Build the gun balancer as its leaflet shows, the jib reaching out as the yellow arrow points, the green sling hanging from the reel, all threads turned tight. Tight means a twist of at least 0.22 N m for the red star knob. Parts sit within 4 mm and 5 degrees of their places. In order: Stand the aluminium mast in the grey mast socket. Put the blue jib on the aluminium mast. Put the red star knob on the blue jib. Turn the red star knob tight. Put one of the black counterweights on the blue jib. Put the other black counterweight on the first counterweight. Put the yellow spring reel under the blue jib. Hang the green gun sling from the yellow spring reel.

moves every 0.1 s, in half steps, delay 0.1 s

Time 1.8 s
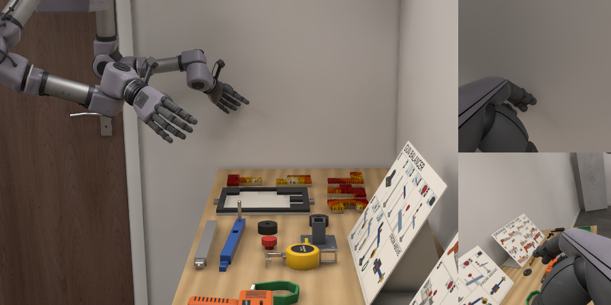C513 R477573647581558501507491401096t515488623i526605624m505606625r484606622l460602603e357533667 L510596862583554511521487403096t515512623i526395624m505394625r484394622l460398603e396559849

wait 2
Rr501490501l500498501
Rr504458494l505476507
Rr505437467l511447495
Rr504448447l512439467
Rr501477457l507461453
Rr500496479l502489465
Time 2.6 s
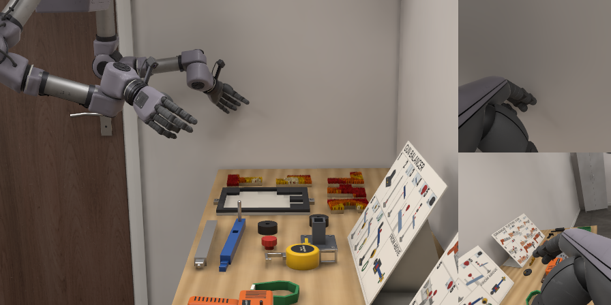C513 R477573647581558501508491401096t515488623i526605624m505606625r489540581l473540587e357533667 L510596862583554511521487403096t515512623i526395624m505394625r484394622l460398603e396559849

Rr500499493l499502485
Rr500500495l500501494
Rr500501496 L499488490503504499500
L499468474507512500500
L500450461511520502500
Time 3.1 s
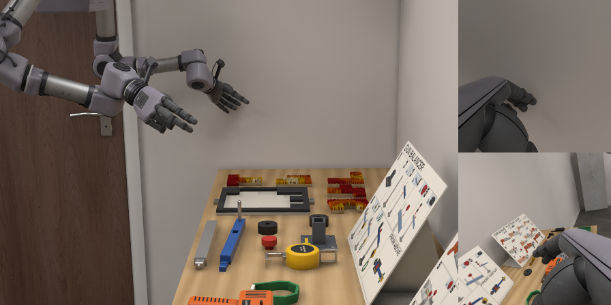C513 R477573648582558501508491401096t515488623i526605624m505606625r489540567l473537560e357533667 L510594860584554510519489403096t515512623i526395624m505394625r484394622l460398603e394559847

L500440453515526502500
L500438453518530501500
L500440453519532500500
L499440455519532500500
L500440453519532500500
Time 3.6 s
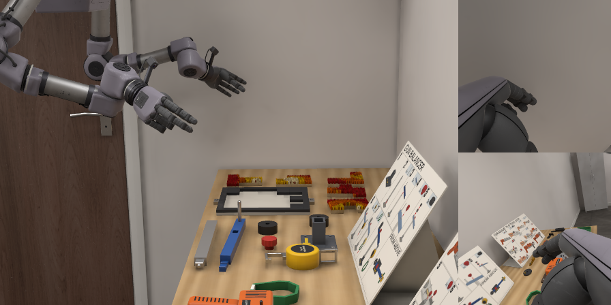C513 R477573647582558501508491401096t515488623i526605624m505606625r489540566l473537560e357533667 L510578847584555497493504400096t515512623i526395624m505394625r484394622l460398603e387559844

L500440453518532501500
L501436452518532501500
L500440453516528500500
L499448458512522500500
L500464472507514500500
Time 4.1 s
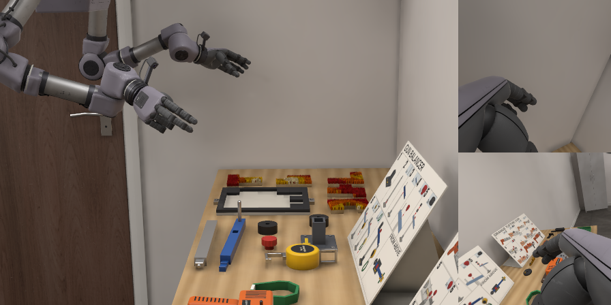C513 R477573647582558501508491401096t515488623i526605624m505606625r489540566l473537560e357533667 L509562834580557483467520408096t515512623i526395624m505394625r484394622l460398603e385558843

L500484488
hold
hold
hold
B504498500
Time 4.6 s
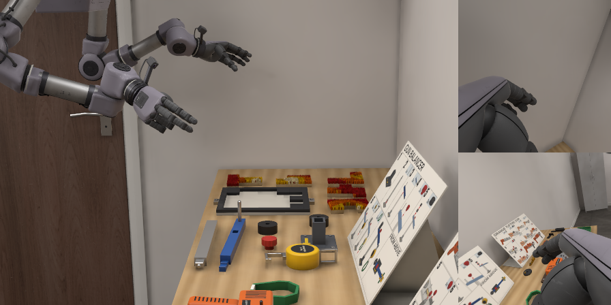C513 R477573647582558501508491401096t515488623i526605624m505606625r489540566l473537560e357533667 L509558831580558481463522410096t515512623i526395624m505394625r484394622l460398603e385559843

B516493500
B530487500
B542481500
B547478500
B549478500
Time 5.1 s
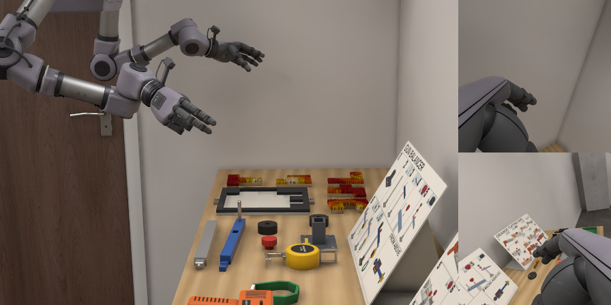C513 R493574639582558501507491401096t515488623i526605624m505606625r489540566l473537560e373534658 L525559823580558481463522410096t515512623i526395624m505394625r484394622l460398603e401558834

B542482500
B531486500
B516492500
hold
hold
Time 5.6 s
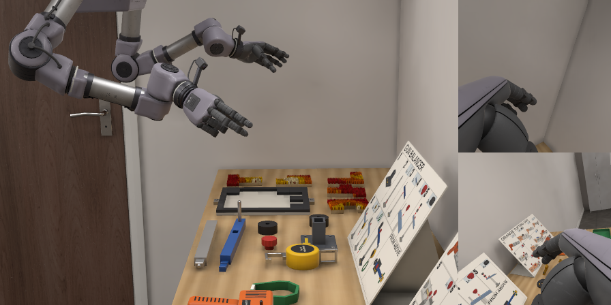C513 R507573631581558501508491401096t515488623i526605624m505606625r489540566l473537560e387533651 L539559815580558481463522410096t515512623i526395624m505394625r484394622l460398603e415559827

L499500502
hold
hold
R501502503
R510512518501494503500t500503501i500497501m500496500
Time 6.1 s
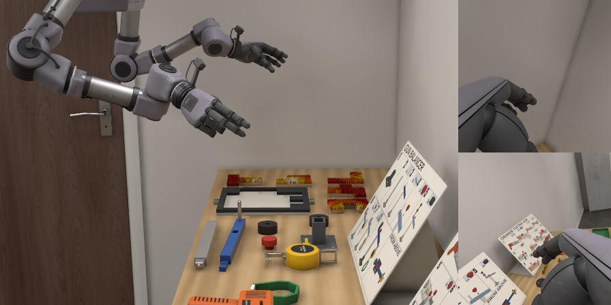C513 R506573632581558501508491401096t515488623i526605624m505606625r489540566l473537560e386534652 L538559816580558481463522410096t515512623i526395624m505394625r484394622l460398603e414559828

R524524535503486506500t500507501i499493501m500493500
R534532545504476509500t500510501i499490501m500490500
R540536547504470514500t500511501i499490500m500489500
R535538544503468515500t500510500i499490500m500489500
R527542544501466514500t500511500i499490500m500489500
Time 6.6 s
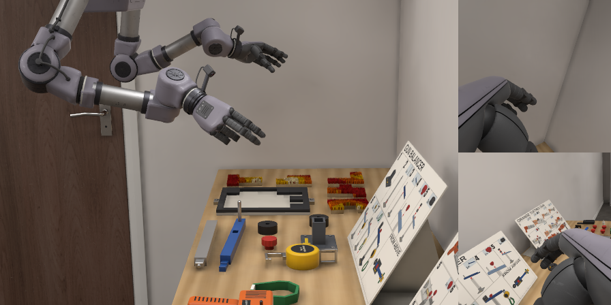C513 R514582644573565520530496405076t515501625i525592626m505592625r489540566l473537560e391544663 L538558816580557482463522410096t515512623i526395624m505394625r484394622l460398603e414559827

R514546539501468514500t500511500i499490500m500489500
R505550535499466513500t500505500i500499500m500497500
R499554534499464513500t501518499i499492500m500492499r500500497l500500498
R491558532497466512500t500501500i500498500m500498500r500500499l500501500
R482562531496466511500t500502500i500498500m500497500
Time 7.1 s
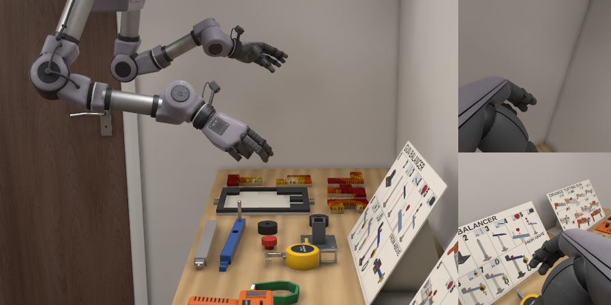C513 R515597655555573540558500419047t516518624i524580626m505580625r489540565l473538559e394548668 L538559816580558481463522410096t515512623i526395624m505394625r484394622l460398603e414559827

R474562531496466511500t499494500i500501500m500501501r500500502l500500501
R466566531494464510500m500501500r500500501
R460566528492464509500
R452566525492466509500
R449562523490466508500
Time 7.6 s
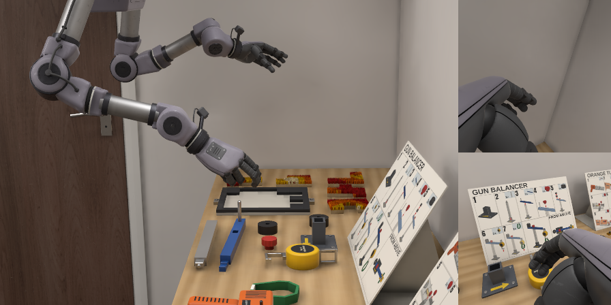C513 R505615663534580550581502441054t515512624i524582626m505582625r489540566l473538560e393548669 L538559816580558481463522410096t515512623i526395624m505394625r484394622l460398603e414559827

R445560523491464507500
R446554521492464505500
R448550521491464504500
R453546521491464504500
R456542520492464502500
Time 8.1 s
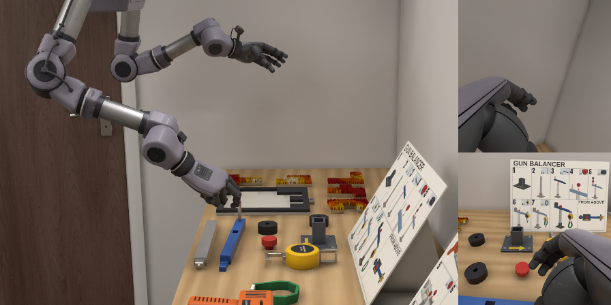C513 R490630669515585551595502470054t515512624i524582626m505582625r489540566l473538560e392547667 L538559816580558481463522410096t515512623i526395624m505394625r484394622l460398603e414559827

R464536518494464499500
R476534516497470498500
R489534514498478499500
R497522510
hold
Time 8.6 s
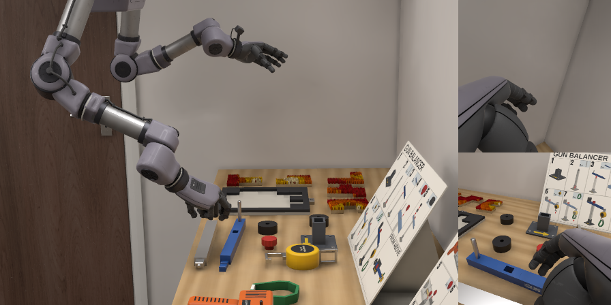C513 R484638674504586550600500492054t515512624i524582626m505582625r489540566l473538560e396548666 L538558816580558481463522410096t515512623i526395624m505394625r484394622l460398603e414559827

hold
hold
R496520507t500502500i500498500m500498500
R492544514500498500500i500499500m500499500
R492566521t501512499i500495499m500495499r500500499l500500499
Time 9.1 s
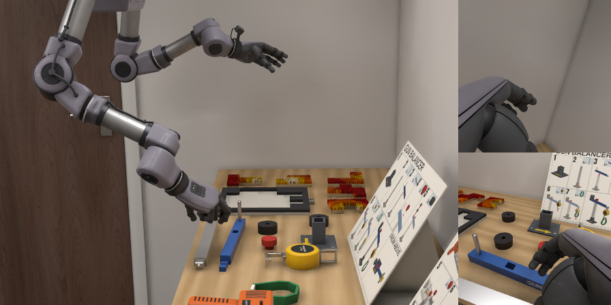C513 R483643675504586550600500493052t515513624i524580626m505581625r489540566l473538560e398550668 L538559816580558481463522410096t515512623i526395624m505394625r484394622l460398603e414559827

R494574522t500501500i500499500m500499500r500499500l500500499
R495562520t500505500i500496500m500497500r500499500
R499544513t500497500i500499500m500500501r500500501l500500501
R501522505t500498500i500499500l500500501
Ri500501500
